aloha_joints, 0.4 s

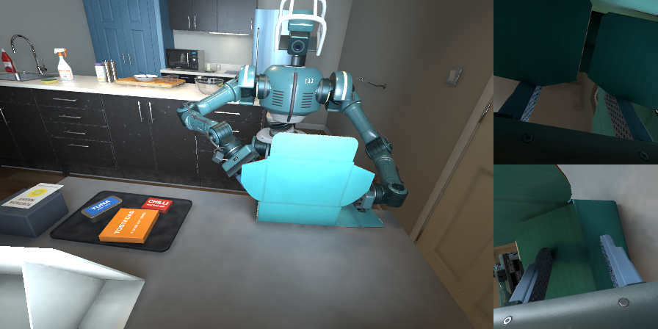R joints 61 45 -64 92 87 -46 45, 581 -113 96, 42 65 -63, 2 -70 -72, 55. L joints 43 31 -41 60 138 -75 84, 544 112 82, 3 -100 -1, 100 3 1, 68. Torso joints 339. Base. Camera 1186 -106 477, -89 -7 -46, -10 99 5
[0.745, 0.537, -0.717, 1.048, 2.406, -1.307, 1.471, 0.62, 1.067, 0.780, -1.126, 1.602, 1.515, -0.801, 0.788, 0.50, 0.339, 0.000, 0.000, 0.000]

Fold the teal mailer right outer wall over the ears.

[0.751, 0.527, -0.722, 1.025, 2.399, -1.322, 1.457, 0.62, 1.211, 0.677, -1.270, 1.624, 1.198, -1.024, 0.997, 0.50, 0.338, 0.000, 0.000, 0.000]
